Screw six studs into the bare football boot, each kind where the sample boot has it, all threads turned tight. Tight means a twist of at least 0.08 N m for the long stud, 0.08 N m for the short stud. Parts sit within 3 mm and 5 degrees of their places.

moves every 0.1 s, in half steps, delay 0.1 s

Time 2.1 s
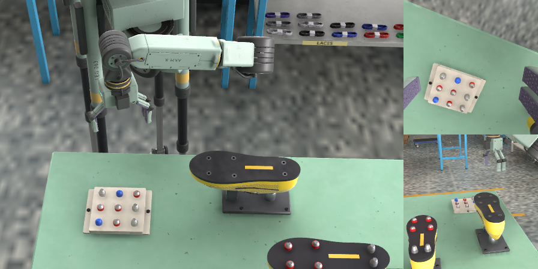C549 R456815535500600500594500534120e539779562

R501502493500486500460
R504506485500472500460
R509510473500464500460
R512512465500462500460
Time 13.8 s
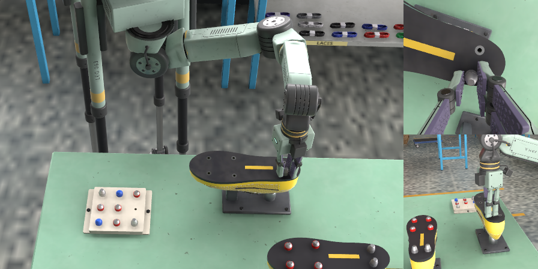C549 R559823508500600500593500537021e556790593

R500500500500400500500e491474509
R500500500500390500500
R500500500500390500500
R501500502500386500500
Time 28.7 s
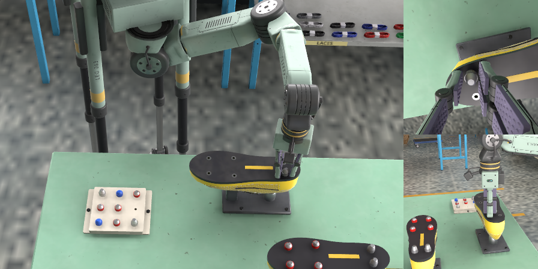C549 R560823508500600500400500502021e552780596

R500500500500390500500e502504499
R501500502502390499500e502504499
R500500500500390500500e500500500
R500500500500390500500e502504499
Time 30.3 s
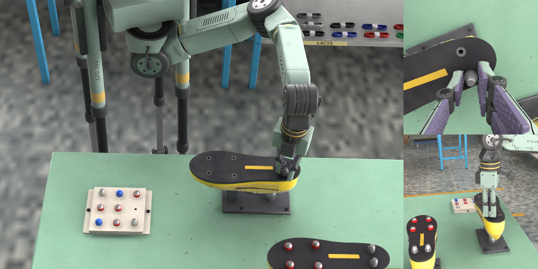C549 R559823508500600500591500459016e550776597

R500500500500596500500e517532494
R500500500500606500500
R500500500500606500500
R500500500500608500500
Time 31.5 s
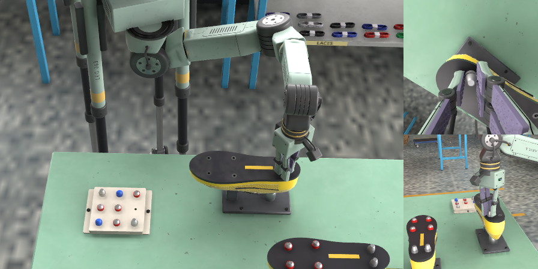C549 R560823508500600500410500456015e556789594

R500500500500608500500e498496501
R500500500500608500500
R500500500500606500500
R500500500500608500500e500500500
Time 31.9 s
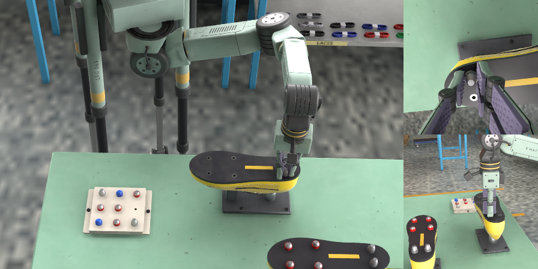C549 R559823508500600500405500532015e556791593

R500500500500608500500e497488504
R500500500500610500500
R500500500500608500500e500498500
R500500500500608500500e497494504
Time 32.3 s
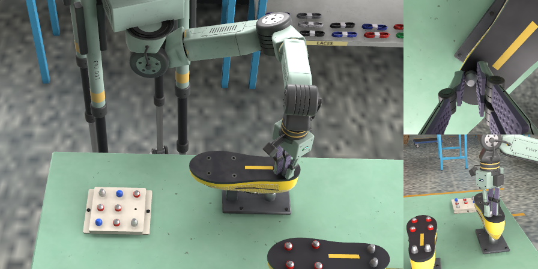C549 R559823508500600500456500590015e556790594

R500500500500608500500
R500500500500606500500e502508499
R500500500500606500500e497494504
R500500500500606500500
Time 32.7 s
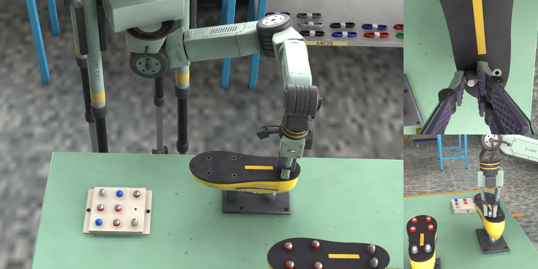C549 R559823508500600500523500597015e556790593

R500500500500608500500
R500500500500610500500
R500500500500602500500
R500500500500564500500
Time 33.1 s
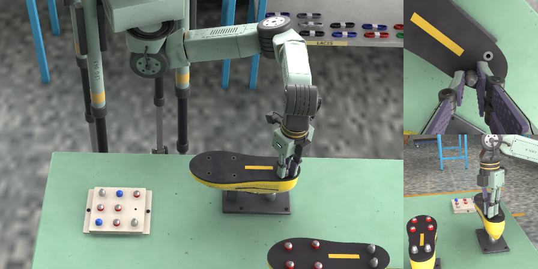C549 R559823508500600500589500545015e557793593

hold
R500500500500504500500
hold
R500500500500496500510
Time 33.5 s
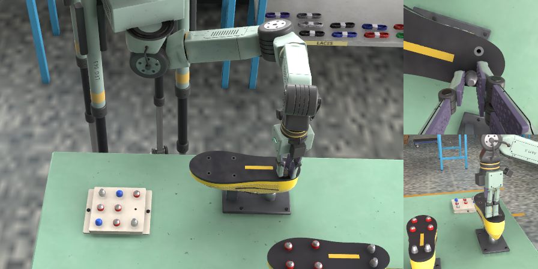C549 R559823508500600500596500527015e557793592

R500500500500478500506
R500500500500454500500
R500500500500424500500
R500500500500400500500e494476510
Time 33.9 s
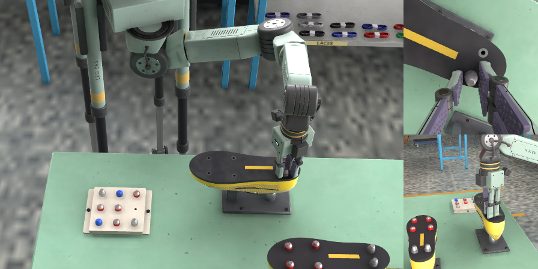C549 R559823508500600500583500556021e556792593

R500500500500392500500
R502498499500390500500
R502500499500388500500
R500500500500388500500
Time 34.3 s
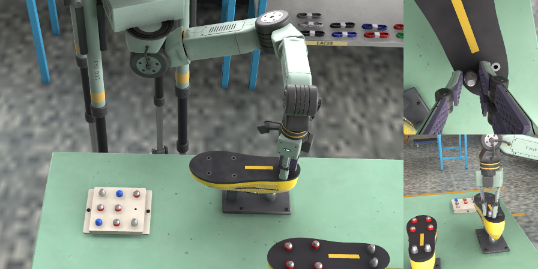C549 R559823508500600500517500599021e555787594

R500500500500390500500
R500500500500390500500
R500500500500388500500
R500500500499386498500e492482506
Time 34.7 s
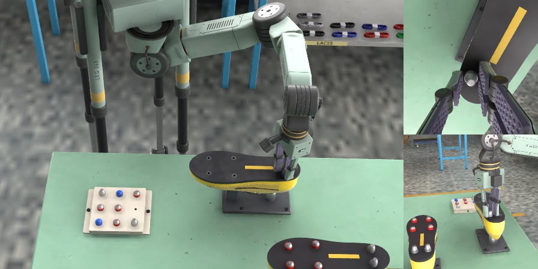C549 R559824508500600501441499581021e553782595

R501500502499388498500e496492506
R500500500500388500500
R500500500498390501500e500500500
R500498500500390500500
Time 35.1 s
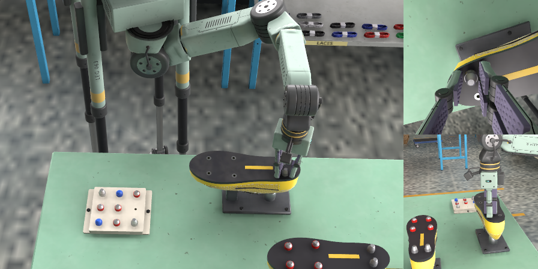C549 R559823508500600500401500512021e552780596

R501500502500388500500e503504501
R500500500500388500500e503504501
R500502500500388500500e501500502
R500500500500388500500e502502499
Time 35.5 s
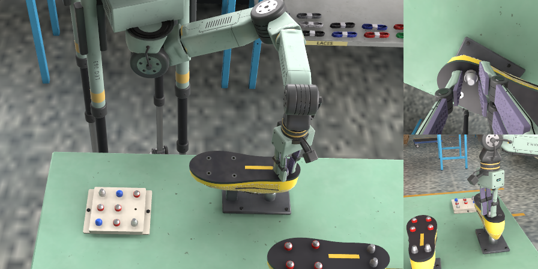C549 R560824508500600500423500436021e552780596

R500498500500388500500
R500500500500388500500e502506499
R500500500500388500500
R500500500500390500500e502504499
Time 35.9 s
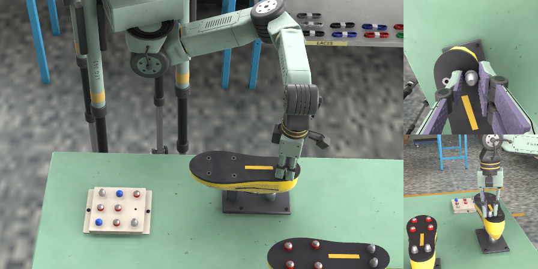C549 R559824508500600500494500400021e552780596

R498500501500390500500e502504499
R498500501500388500500e500500500
R500500500500390500500e502502499
R500500500500394500500
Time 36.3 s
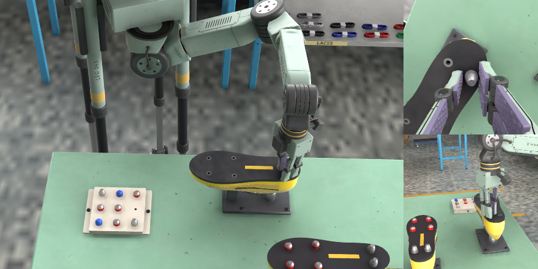C549 R559823508500600500561500420021e552780596

R500502500500412500500
R500500500500438500487
R500498500500484500500
R500500500500532500500
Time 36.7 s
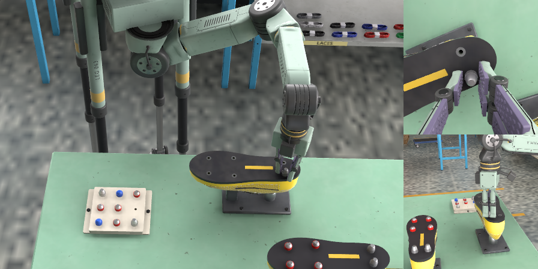C549 R559823508500600500593500462016e551778597

R500500500500570500500
R500500500500594500500e515532495
R501500502500602500500
R501500502500604500500
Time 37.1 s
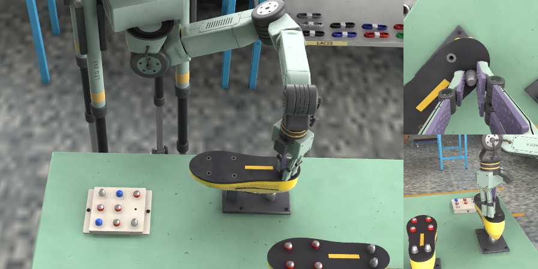C549 R559823508500600500554500416015e553783596

R500500500500602500500
R500500500500604500500
R502500499500604500500
R502500499500604500500
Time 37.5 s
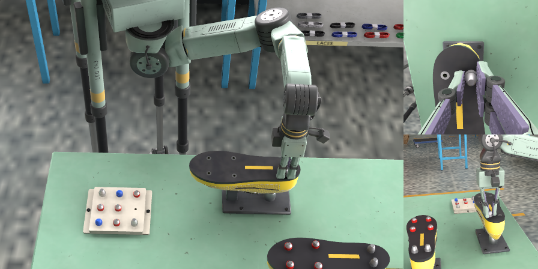C549 R559823508500600500481500402015e555788595

R502500499500602500500
R502500499500604500500e499498498
R500500500500604500500
R500500500500604500500
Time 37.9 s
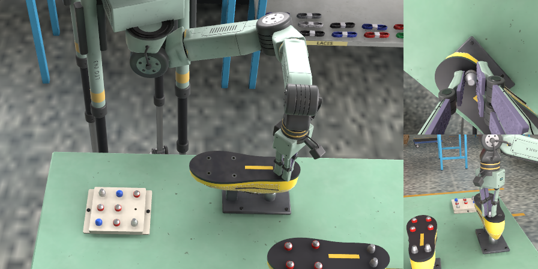C549 R560824508500600500419500441015e556789594

R500500500500604500500e498496501
R500500500500604500500
R500500500500606500500
R500500500500604500500e499498498
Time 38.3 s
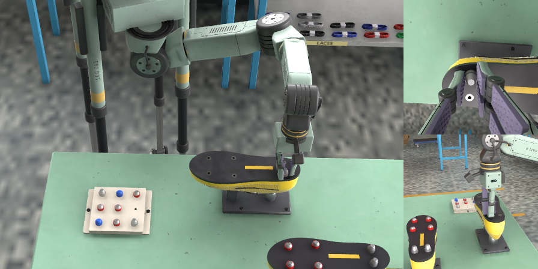C549 R560824508500600500401500514015e556791594

R500500500500604500500e496486504
R500500500500604500500
R500500500500604500500e503508496
R500500500500606500500e498496501
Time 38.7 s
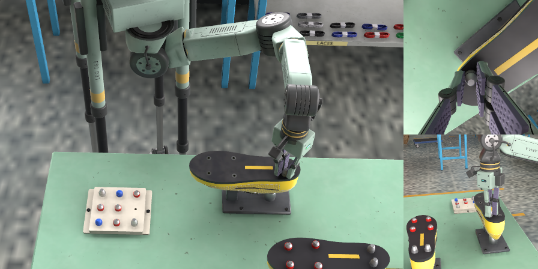C549 R560824508500600500437500578015e556790594

R500500500500604500500
R500500500500596500500
R500500500500562500500
R500500500500524500500
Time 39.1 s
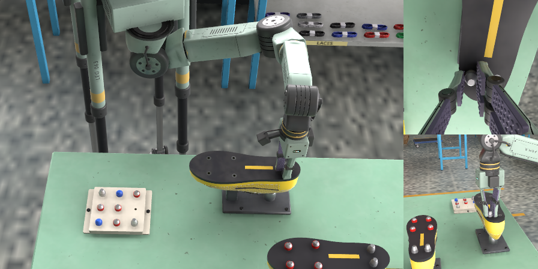C549 R559824508500600500496500600015e556791593

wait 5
R500502500
hold
hold
R500502500500480500510
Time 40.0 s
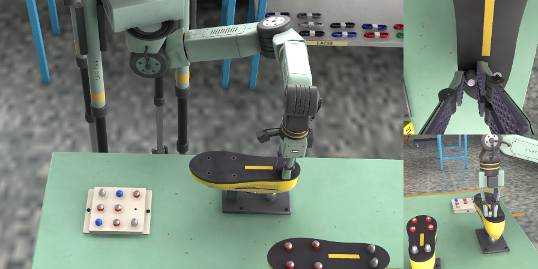C549 R559824508500600500498500600015e556791593

R500502500500456500506
R500502500500430500500
R500500500500410500500
R501500502500402500500
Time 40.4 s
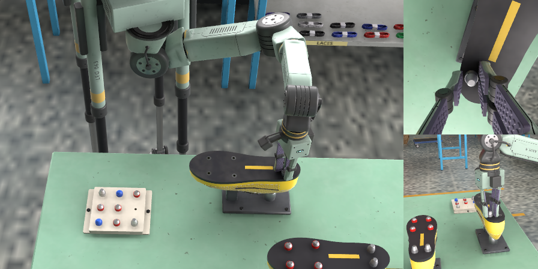C549 R559824508500600500453500588021e555789594

R501500502500398500500
R500500500500396500500
R500498500500400500500e488470508
R500498500500398500500
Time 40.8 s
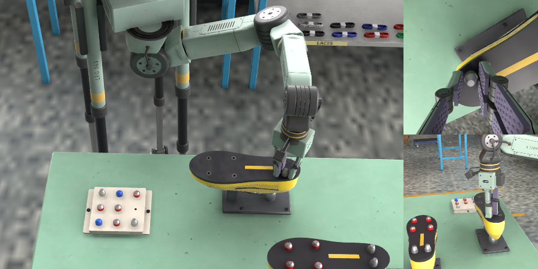C549 R559824508500600500406500534021e554784595

R501500502500402500500
R500500500500418500500
R500500500500444500487e498496501
R500500500500486500500
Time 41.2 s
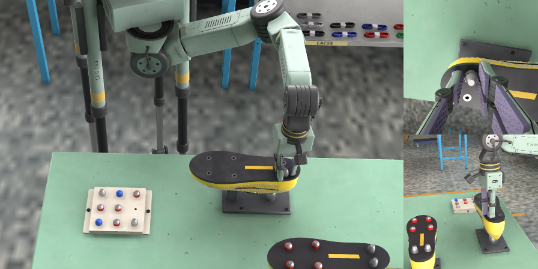C549 R560824508500600500403500476021e552780596

R500500500500528500500
R500500500500560500500
R500500500500580500500
R500500500500588500500
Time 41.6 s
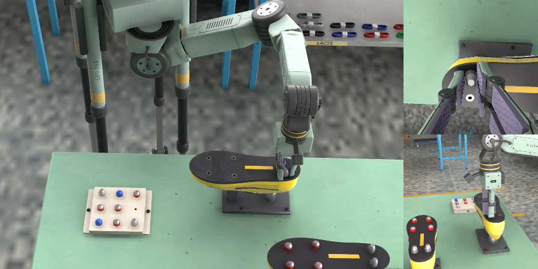C549 R560824508500600500401500513015e553783595

R500500500500588500500
R500500500500590500500
R500500500498584501500
R500500500500552500500
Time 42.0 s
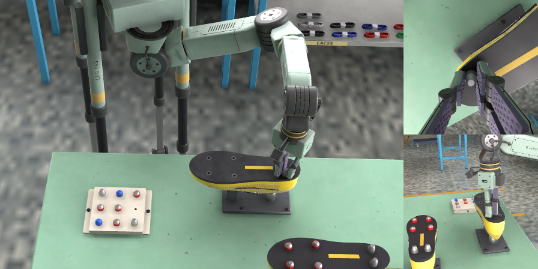C549 R560824508500600500427500568015e555787595

R500500500500522500500
hold
hold
R500500500500500500510
